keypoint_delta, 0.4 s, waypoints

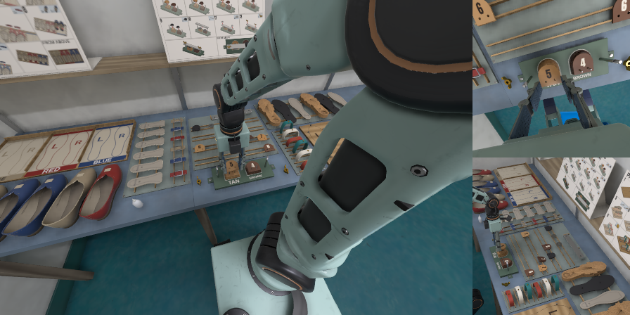R -13 472 353, 0 100 1, 97 -1 26, 49. Base. Camera 553, 0 77 64, 100 0 0

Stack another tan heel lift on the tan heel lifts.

R498504499510499501490500495 B500500500
